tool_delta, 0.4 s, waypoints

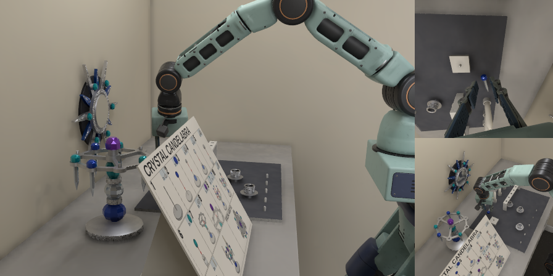R -100 394 1270, -3 96 28, -99 1 -12, 34. Base. Camera 1268, 1 23 97, 100 -2 0

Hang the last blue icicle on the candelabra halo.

R518500492499483500500 B500500500
